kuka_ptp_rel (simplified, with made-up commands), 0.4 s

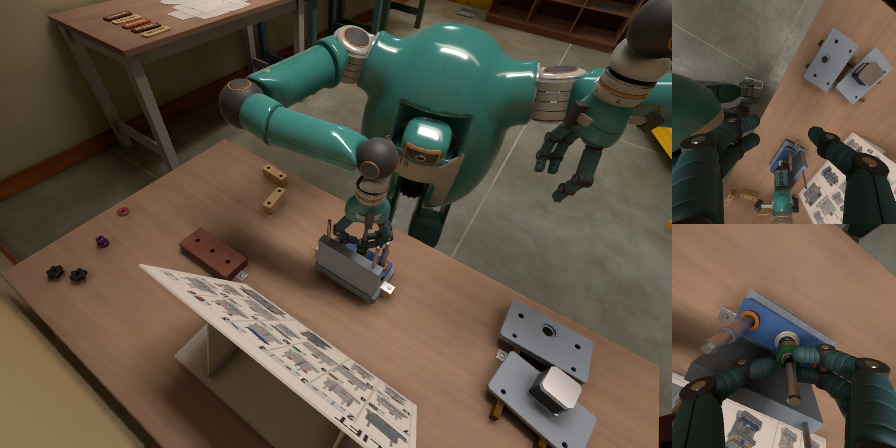R joints 89 46 -70 112 -92 90 154, 396 -68 99, 1 0 -100, -35 94 0, 15, tips 0 -17 130, 12 15 130, -12 15 131. L joints 111 83 -59 121 -55 105 83, 319 224 333, 0 0 -100, 98 21 -1, 53, tips 0 36 146, 12 -34 147, -12 -35 147. Torso joints 473. Base. Camera 851 4 682, -63 -19 -75, -34 94 6

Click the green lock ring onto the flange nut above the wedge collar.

R: GRIP(16.3)
R: SET_index({index_x 0.0, index_y 0.4, index_z 1.2})
L: GRIP(126.1)
L: SET_thumb({thumb_x 0.0, thumb_y 31.6, thumb_z -1.9})
L: SET_index({index_x 0.0, index_y -30.9, index_z -1.2})
L: SET_middle({middle_x 0.0, middle_y -31.3, middle_z -1.0})
